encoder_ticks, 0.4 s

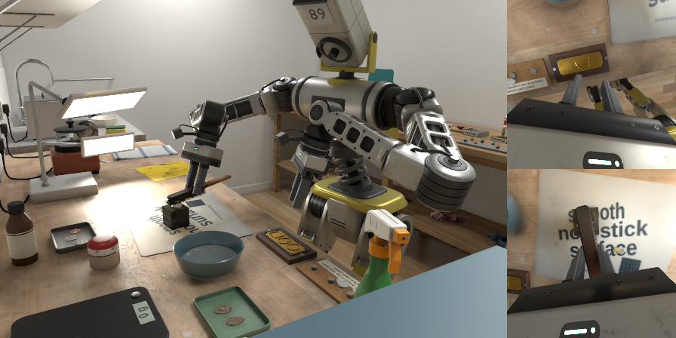R joints 63 47 -64 121 -121 93 57, 444 -163 966, 36 5 -93, 15 -99 0, 24. L joints 66 43 -65 140 -110 99 55, 321 104 988, 24 -16 -96, -56 -83 0, 37. Torso joints 432. Base. Camera 944 734 1324, -59 -75 -29, -79 62 0
2767,2580,1320,3422,667,3104,2695,24,2799,2539,1303,3643,796,3172,2675,37,432,0,0,2048

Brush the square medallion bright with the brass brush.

2773,2661,1362,3415,726,3085,2618,0,2798,2541,1303,3643,796,3170,2673,37,432,0,0,2048
